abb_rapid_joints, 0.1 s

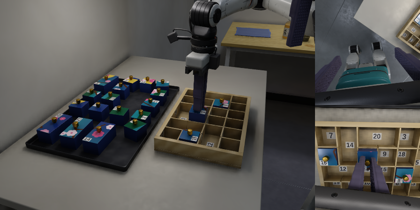R joints 65 103 -66 130 94 -86 77, 281 -425 87, 0 0 -100, -76 -65 0, 13. L joints 137 4 -88 84 -43 98 -95, 301 -53 362, 0 0 -100, 0 -100 0, 128. Torso joints 362. Base. Camera 670 203 484, -33 -81 -48, -92 38 -1
T_ROB_R: MoveAbsJ [65.1,102.9,-66.4,129.7,93.6,-85.9,77.3], vmax, fine, tool0;
T_ROB_R: g_MoveTo 12.6;
T_ROB_L: MoveAbsJ [137.1,3.5,-88.2,84.2,-43.3,97.9,-94.9], vmax, fine, tool0;
T_ROB_L: g_MoveTo 128.0;
Set_torso [362.1];
Set_base [0.0,0.0,0.0];

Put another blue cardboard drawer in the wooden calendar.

T_ROB_R: MoveAbsJ [64.6,102.9,-67.0,129.7,93.0,-85.0,77.3], vmax, fine, tool0;
T_ROB_R: g_MoveTo 0.4;
Set_base [-0.3,0.0,0.0];
